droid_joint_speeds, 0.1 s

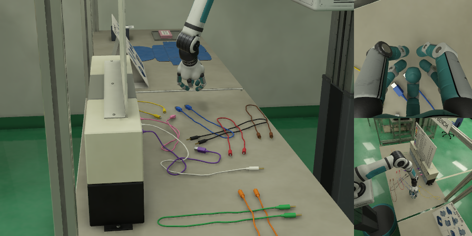R joints -11 75 83 -41 46 -62, 551 -30 78, -16 -52 -84, -35 83 -44, 28, tips 0 -25 147, 23 -8 147, 12 16 147, 13 -17 93, -19 -7 146. Torso joints 970. Base. Camera 871 2024 716, -12 -93 -35, -99 12 0

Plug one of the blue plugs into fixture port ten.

[-0.51, 0.08, -0.08, -0.57, 0.24, 0.04, 0.82, 0.000, 0.000, 0.000, 0.000, 0.000, 0.000, 0.000, 0.000, 0.000, 0.000, 0.000, 0.000, 0.000, 0.000, 0.000, 0.000, 0.000, 0.000, 0.00]
